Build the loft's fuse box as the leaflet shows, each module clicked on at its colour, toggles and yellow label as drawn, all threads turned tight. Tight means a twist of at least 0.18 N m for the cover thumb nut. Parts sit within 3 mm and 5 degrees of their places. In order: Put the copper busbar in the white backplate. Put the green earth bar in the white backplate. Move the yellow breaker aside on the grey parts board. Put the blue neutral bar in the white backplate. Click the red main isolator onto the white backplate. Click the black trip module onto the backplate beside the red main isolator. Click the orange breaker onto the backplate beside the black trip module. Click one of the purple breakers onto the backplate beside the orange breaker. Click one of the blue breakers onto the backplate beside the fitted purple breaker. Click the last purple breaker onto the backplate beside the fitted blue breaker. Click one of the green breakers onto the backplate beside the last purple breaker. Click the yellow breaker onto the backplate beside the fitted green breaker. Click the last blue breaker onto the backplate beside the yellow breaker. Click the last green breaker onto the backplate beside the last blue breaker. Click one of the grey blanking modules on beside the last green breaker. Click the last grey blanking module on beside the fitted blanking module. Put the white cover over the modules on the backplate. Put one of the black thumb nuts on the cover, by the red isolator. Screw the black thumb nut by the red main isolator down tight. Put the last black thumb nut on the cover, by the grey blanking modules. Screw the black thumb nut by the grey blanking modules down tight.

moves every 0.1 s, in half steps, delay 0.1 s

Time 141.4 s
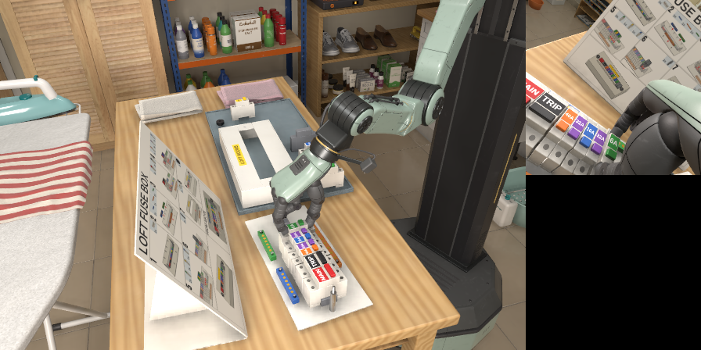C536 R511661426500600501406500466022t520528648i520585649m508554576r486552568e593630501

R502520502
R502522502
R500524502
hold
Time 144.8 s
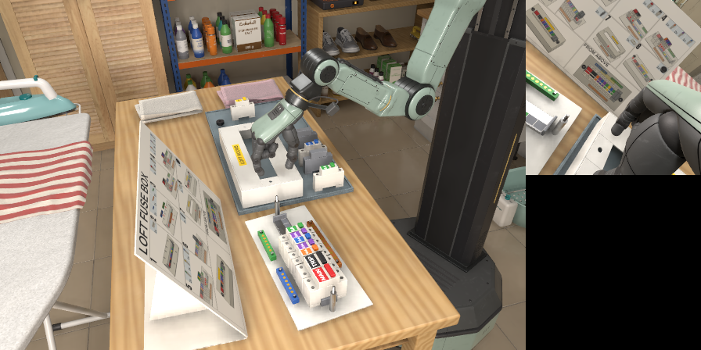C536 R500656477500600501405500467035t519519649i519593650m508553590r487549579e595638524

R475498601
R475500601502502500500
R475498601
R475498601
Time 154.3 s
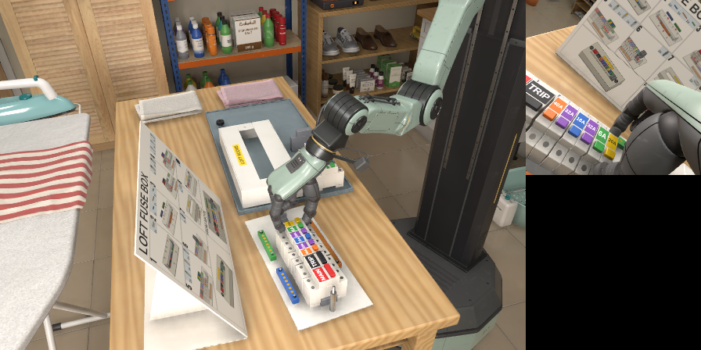C536 R510663431500600501405501468023t520528649i521584650m508554575r486551568e593632504

Rt503522495i503478494
R502496502t501508499i501492499
R502498502t501500500i501500500
Rt501500500i500501500
Rt500499500
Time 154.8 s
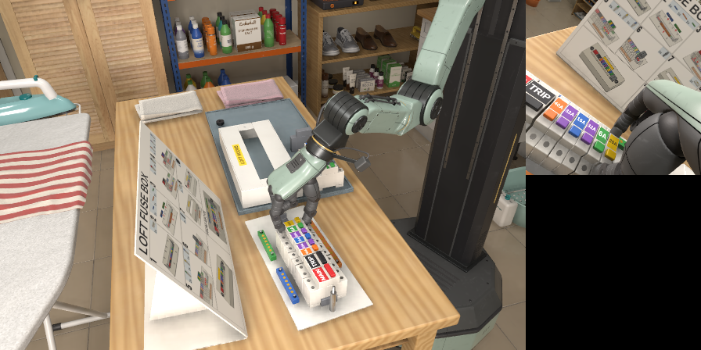C536 R510663431500600501406500467024t520526649i520586650m508554575r486551568e593632504

R500500500i500500499
Rt500497500i500501500
Rt500493500i500506500m500499504r500499503
Rt500492500i500508500m500499507r500498507
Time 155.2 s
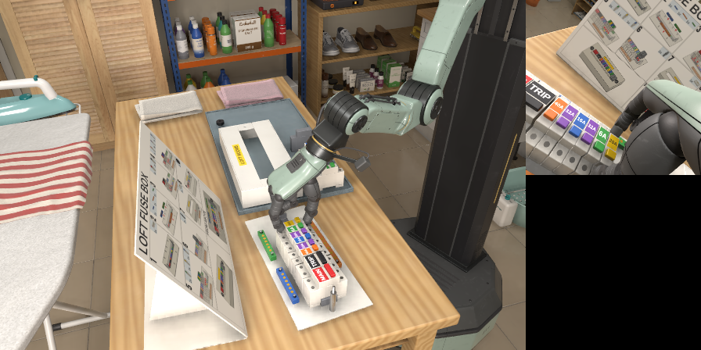C536 R510663431500600501405501467028t520524649i520588650m508554575r486551568e593631504

Rt500495500i500505500m500500507r500497508
Rt500499500i500501500m500500507r500498508
R502482508m499500507
R505460520r500500503
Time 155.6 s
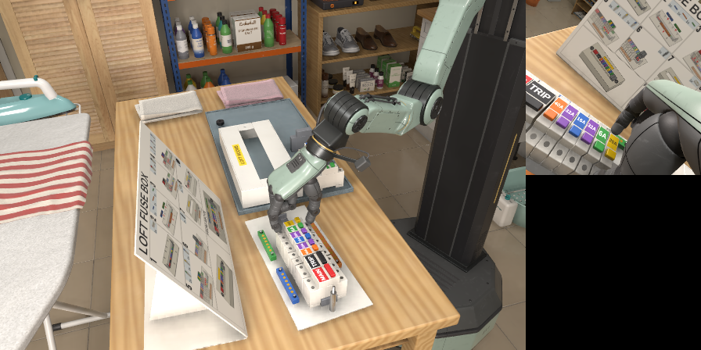C536 R510662431500600501405501467036t520519649i520594650m508553584r487548577e593631504

R510454546m500500504r500500502
R515462573500502500500
R520478591
R520490597
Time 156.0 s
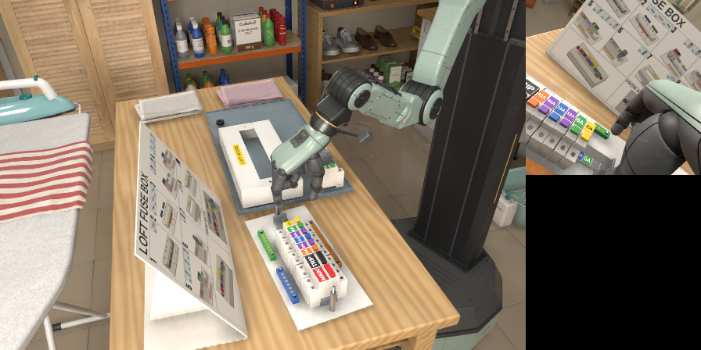C536 R513653443500600500405500468035t520519649i520593650m508553589r487548580e595634508

R520498597502502498500
R520500597502504498500
R520502597
R520502597500502500500
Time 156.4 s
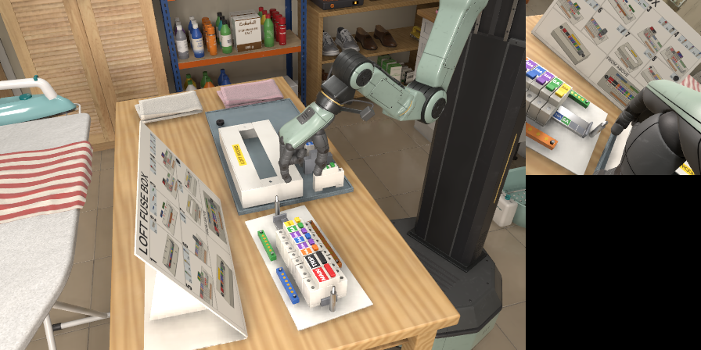C536 R517652464500600500405500470035t520519649i520593650m508553590r487548580e602640520

R520500599500502500500
R520500597502504498500
R520502597
R520502597502502500500
